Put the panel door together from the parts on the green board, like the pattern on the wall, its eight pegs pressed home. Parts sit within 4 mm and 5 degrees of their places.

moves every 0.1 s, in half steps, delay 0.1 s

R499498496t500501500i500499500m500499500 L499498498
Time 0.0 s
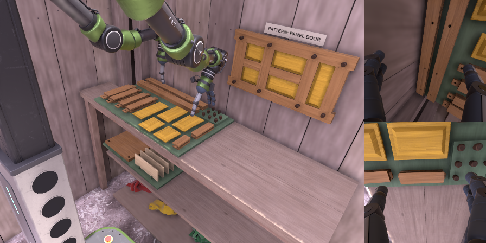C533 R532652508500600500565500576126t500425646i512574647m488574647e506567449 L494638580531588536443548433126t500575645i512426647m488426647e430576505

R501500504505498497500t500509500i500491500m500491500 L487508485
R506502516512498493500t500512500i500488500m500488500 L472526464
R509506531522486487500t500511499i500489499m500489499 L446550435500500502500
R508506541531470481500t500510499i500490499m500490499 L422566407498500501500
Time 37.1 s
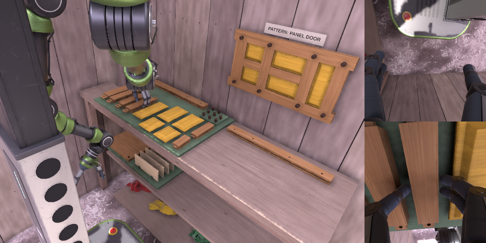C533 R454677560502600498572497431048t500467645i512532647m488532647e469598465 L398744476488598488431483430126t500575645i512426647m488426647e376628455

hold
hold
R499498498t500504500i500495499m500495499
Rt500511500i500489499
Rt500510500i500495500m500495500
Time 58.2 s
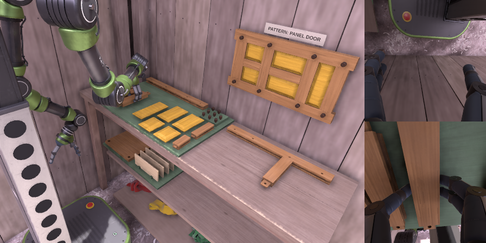C533 R441675571501600498573497431038t500473645i512528647m488528646e435622476 L353744519488598488431482430126t500575645i512426647m488426647e332628497

R556434473502458500500
R588450470501440502500
R609466473501430502500
R621480484497426489500
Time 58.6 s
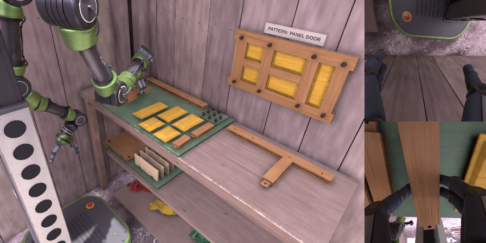C533 R447666569502600499582498443038t500473645i512528647m488528646e439621477 L353744519488598488431483430126t500575645i512426647m488426647e332628497

R619490492492428473500
R608494497491434454500
R597496497491440442500
R599498489496438439500
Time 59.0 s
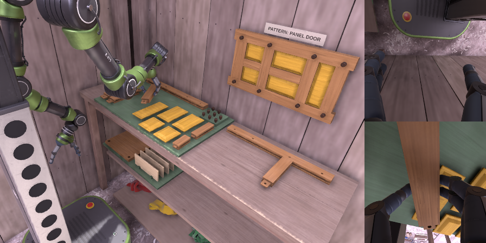C533 R468664566513599499598487483038t500473645i512528647m488528646e446615484 L353744519488598488431482430126t500575645i512426647m488426647e332628497

R606498480501434445500
R608498462506428450500
R607500448511426455500
R605500431510424467500
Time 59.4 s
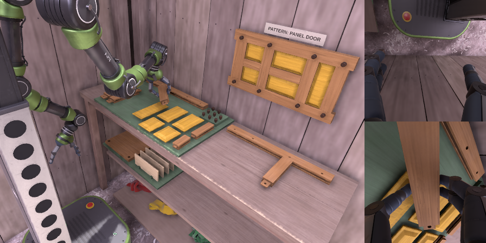C533 R485663564542591509589458517038t500473645i512528647m488528646e446616483 L353744519488598488431483430126t500575645i512426647m488426647e332628497

R605498423509424480500
R604498418505424489500
R604498418504424493500
R604500420501422496500
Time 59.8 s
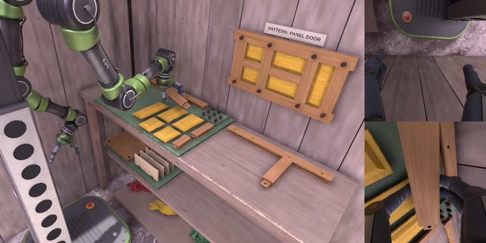C533 R503663554545583533568444548038t500473645i512528647m488528646e447622470 L353744519488598488431483430126t500575645i512426647m488426647e332628497

R604498420498422500500
R604498420496422501500
R602496418493424502500
R595498414491424502500
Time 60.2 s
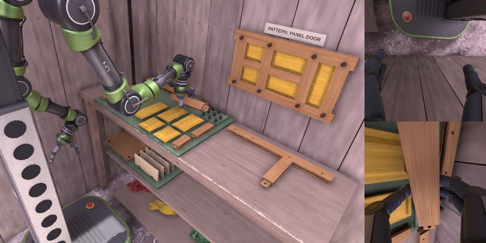C533 R519664542528583549542444571038t500473645i512528647m488528646e453623465 L353744519488598488431483430126t500575645i512426647m488426647e332628497

R584496409485424503500
R567496401479424501500
R551496393471424499500
R537496392462428497500t500510498i500490497
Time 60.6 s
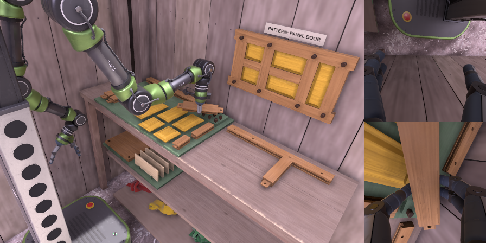C533 R533664528506586550509449586038t500473645i512528647m488528646e463619463 L353744519488598488431482430126t500575645i512426647m488426647e332628497

R528496396450432492500
R521494406442440486500
R517496412439444481500
R516496407444440476500
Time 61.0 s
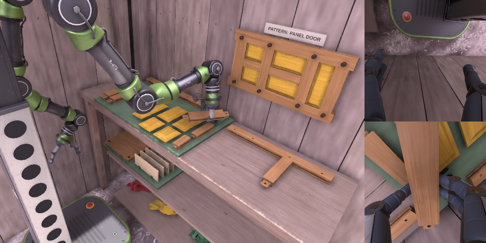C533 R538664512493594532477467592038t500472645i512527646m488527646e467618463 L353744519488598488431483430126t500575645i512426647m488426647e332628497

R516498399456436477500
R524508395475438486500
R529520396493444496500
R535540414501460502500
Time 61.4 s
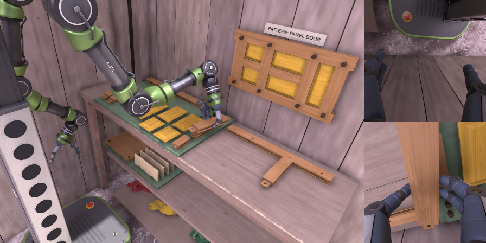C533 R542664494499600501442499581038t500472645i512527646m488527646e462621460 L353744519488598488431482430126t500575645i512426647m488426647e332628497

R535556434503476503500
R529566458502488500500
R518568476
R509558488
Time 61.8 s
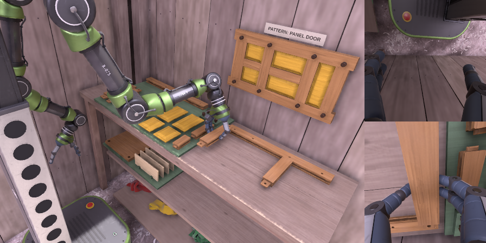C533 R548672482497600502428497570038t500472645i512527646m488527646e460623454 L353744519488598488431483430126t500575645i512426647m488426647e332628497

R503546495
R500530498
R499518498
hold
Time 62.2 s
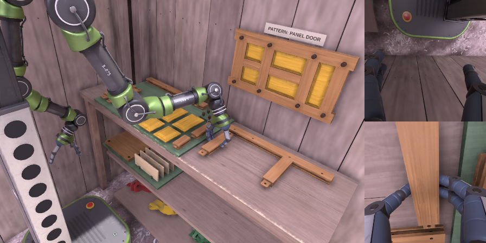C533 R549680481498600502428497569038t500472645i512527646m488527646e461623453 L353744519488598488431483430126t500575645i512426647m488426647e332628497

hold
hold
R499500504
R502500509
R504500515
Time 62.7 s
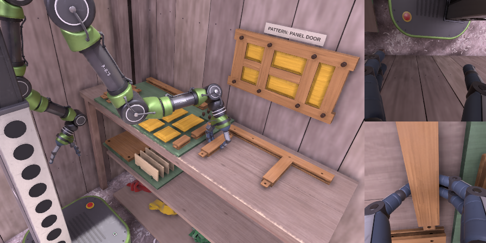C533 R550681481498600502428497569038t500472645i512527646m488527646e461623453 L353744519488598488431483430126t500575645i512426647m488426647e332628497

R509500521500502500500
R511500521
R515500522
R518500521
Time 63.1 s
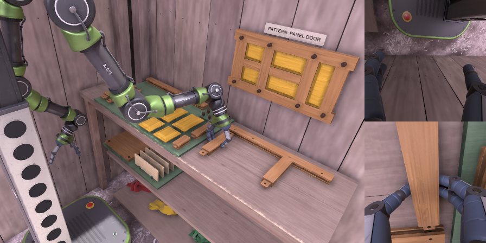C533 R551681483498600502428497569038t500472645i512527646m488527646e463622455 L353744519488598488431483430126t500575645i512426647m488426647e332628497

R520500521
R520500521
R518500521
R515500516
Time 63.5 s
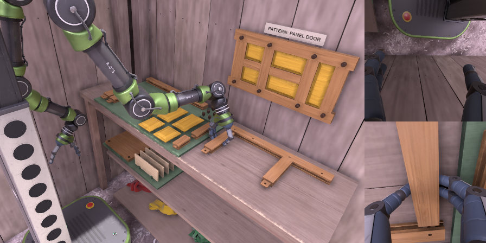C533 R554681487498600502428497570038t500472645i512527646m488527646e466619457 L353744519488598488431483430126t500575645i512426647m488426647e332628497

R510500511
hold
R501500502t500508498i500494499m500493498
Rt500503500i500498500m500498500
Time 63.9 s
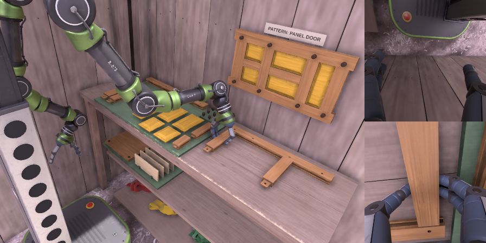C533 R556681489498600502428497570038t500472645i512527646m488527646e469618459 L353744519488598488431483430126t500575645i512426647m488426647e332628497

Rt500499500i500501500m500501500
R500500500t500498500i500502500m500502500
Rt500497500i500503500m500503500
Rt500496500i500504500m500504500
hold
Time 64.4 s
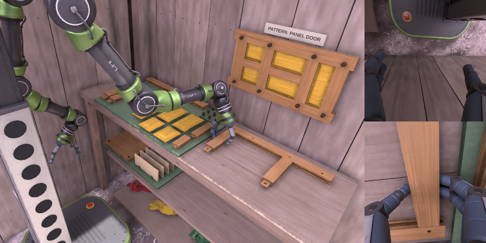C533 R556682489498600502428497570043t500469645i512529646m488529646e469618459 L353744519488598488431482430126t500575645i512426647m488426647e332628497

hold
hold
R498490500t500499500i500501500m500501500
R498482500
R498464500
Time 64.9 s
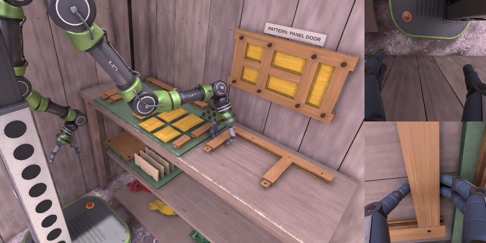C533 R556681489498600502428497570049t500466645i512532646m488532646e469618459 L353744519488598488431483430126t500575645i512426647m488426647e332628497

R498448500
R498434500
R498430500
R498438500
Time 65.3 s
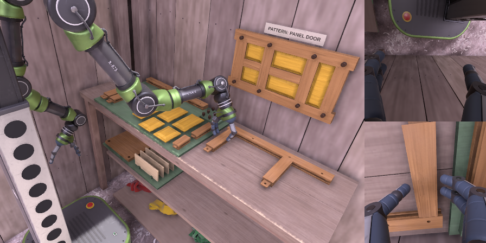C533 R556675489498600502428497570050t500466645i512533646m488533646e469618459 L353744519488598488431483430126t500575645i512426647m488426647e332628497

R498452500
R498470500
hold
hold
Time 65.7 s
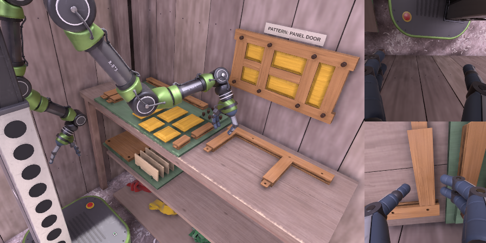C533 R556666489498600502428497570050t500466645i512533646m488533646e469618459 L353744519488598488431483430126t500575645i512426647m488426647e332628497

hold
hold
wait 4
R488498516500510500500t500502500i500498500m500499500
R477498534500520498500t500506499i500495499m500496499
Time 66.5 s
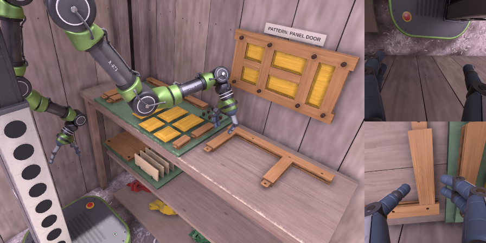C533 R556666489498600502428497570050t500466645i512533646m488533646e469618459 L353744519488598488431483430126t500575645i512426647m488426647e332628497

R462498565506540491500t500502500i500498500m500498500
R446500588512556484500t500499500i500501500m500500501
R435500606520568478500
R429500612527574476500m500501500
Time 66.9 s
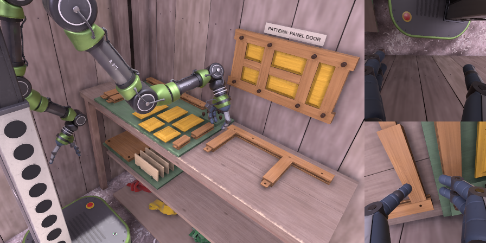C533 R550666500504600506445497584046t500468645i512531646m488531647e468617463 L353744519488598488431482430126t500575645i512426647m488426647e332628497

R429498612535576476500
R430498611543576477500
R431498607547576483500
R427500604552574490500
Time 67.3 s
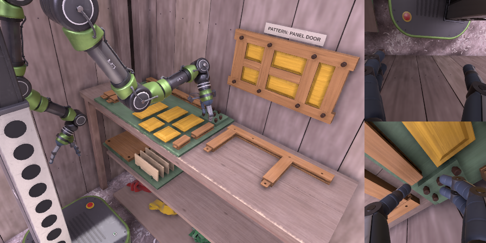C533 R541666516520596517478488597048t500467645i512532646m488532646e462619467 L353744519488598488431483430126t500575645i512426647m488426647e332628497

R421500598554572499500
R409500593554568505500
R397500586552564515500
R383500583550560524500
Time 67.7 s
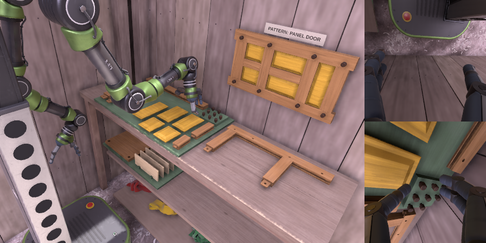C533 R527666535535587534519458588048t500467645i512532646m488532646e455621468 L353744519488598488431482430126t500575645i512426647m488426647e332628497

R375498581543556535500
R373498582537552542500
R373498582530552546500
R373498582523552549500
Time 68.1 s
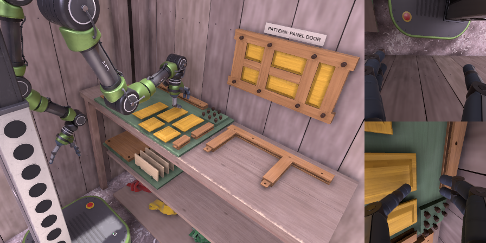C533 R508666549533584544553446565048t500467645i512532646m488532646e450623467 L353744519488598488431483430126t500575645i512426647m488426647e332628497

R377498581514556553500
R382498578505562557500
R385496573495566556500
R387496567485570554500
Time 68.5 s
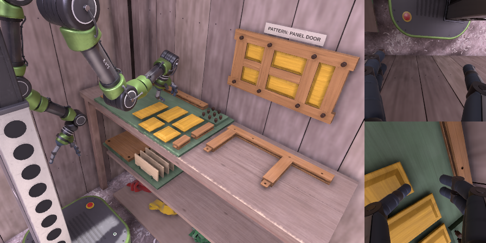C533 R488666562522589541583461540048t500467645i512532646m488532646e448622471 L353744519488598488431483430126t500575645i512426647m488426647e332628497

R384496560478572548500
R380496553471574542500
R373496547468576538500
R366496542466578531500
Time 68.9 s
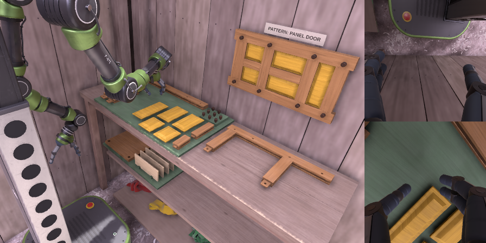C533 R470666572511597523599488505048t500467645i512532646m488532646e447618480 L353744519488598488431482430126t500575645i512426647m488426647e332628497

R359498538467580525500
R353498536471580518500
R351498536481580512500
R358496535490578506500
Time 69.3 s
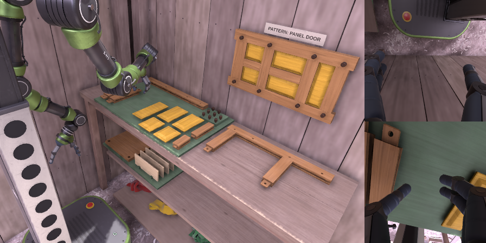C533 R450666577504600504595497469048t500467645i512532646m488532646e441615487 L353744519488598488431483430126t500575645i512426647m488426647e332628497

R380496526497566503500
R411498519501550502500
R446498510
R474498504502514500500
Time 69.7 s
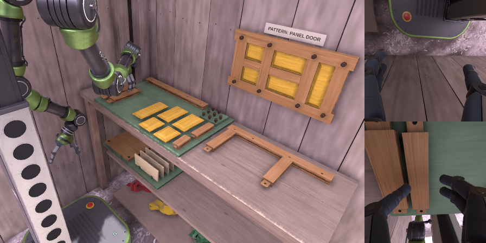C533 R429666583502600498575497434048t500467645i512532646m488532646e433616487 L353744519488598488431483430126t500575645i512426647m488426647e332628497

R492498500
hold
hold
hold
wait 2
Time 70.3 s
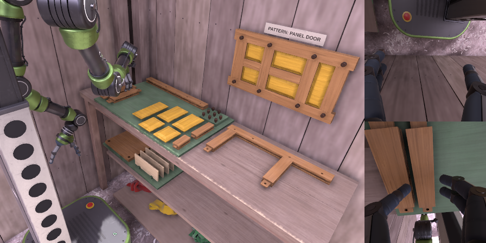C533 R427666583501600498572498431048t500467645i512532646m488532646e431616486 L353744519488598488431483430126t500575645i512426647m488426647e332628497

R501500494
hold
hold
R501498496
hold
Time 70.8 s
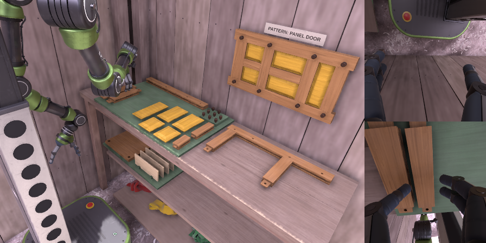C533 R427666583501600498572498431048t500467645i512532646m488532646e431617486 L353744519488598488431483430126t500575645i512426647m488426647e332628497

hold
R502508499
R502522499
R504536501
R504544501
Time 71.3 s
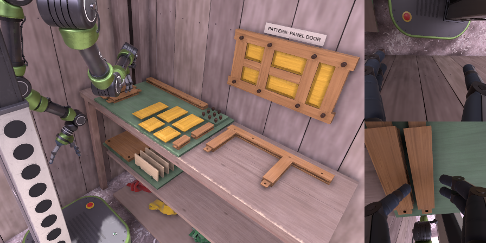C533 R427668583501600498572498431048t500467645i512532646m488532646e432617486 L353744519488598488431483430126t500575645i512426647m488426647e332628497

R505542497
R505536495
R506528491
R506524491
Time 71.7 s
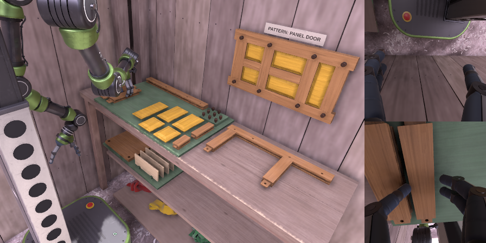C533 R428674583501600498572498431048t500467645i512532646m488532646e432617486 L353744519488598488431483430126t500575645i512426647m488426647e332628497

R506522491
R506516493
hold
hold
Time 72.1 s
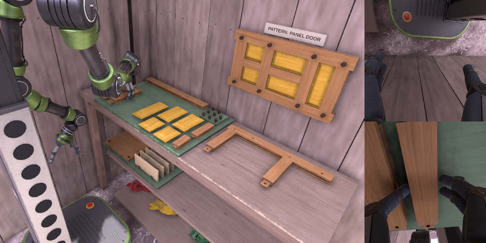C533 R429678582501600498572498431048t500467645i512532646m488532646e432617485 L353744519488598488431483430126t500575645i512426647m488426647e332628497

Rt500500501
Rt500504500i500496500m500496500
Rt500508500i500493500m500493500
Rt500504499i500498500m500497500
Rt500506498i500497499m500496499
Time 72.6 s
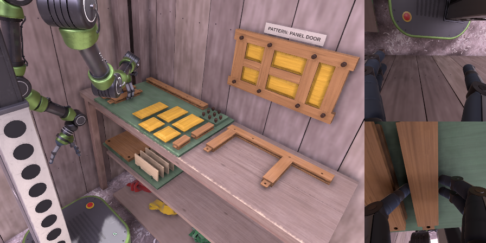C533 R429678582501600498572498431042t500470645i512529646m488529646e432617485 L353744519488598488431483430126t500575645i512426647m488426647e332628497

Rt500509497i500494498m500494498
Ri500493498m500493498
Rt500510498i500491499m500491498
hold
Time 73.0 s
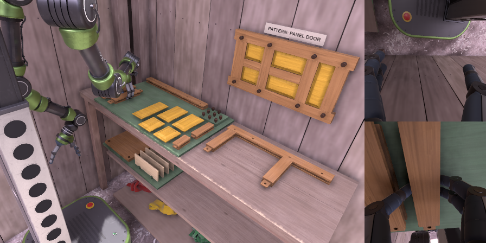C533 R429678582501600498572498431038t500473644i512528646m488527646e432617485 L353744519488598488431483430126t500575645i512426647m488426647e332628497

hold
Ri500491498
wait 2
R499488496
R501474496
